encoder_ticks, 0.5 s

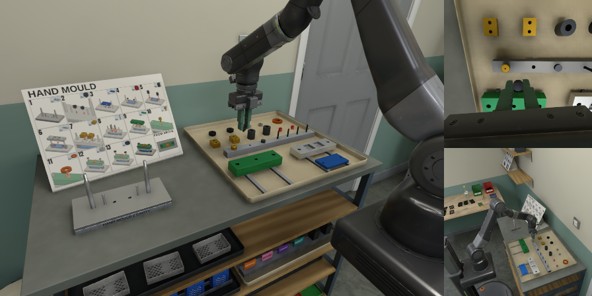R joints -17 48 76 0 56 12, 613 102 119, 0 0 -100, 10 -100 0, 16. Torso joints 539. Base. Camera -113 575 499, 77 -42 -48, -46 -89 3
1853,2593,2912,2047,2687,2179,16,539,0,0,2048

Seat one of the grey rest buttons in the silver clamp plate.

1713,2579,2890,2048,2720,2143,0,539,0,0,2048
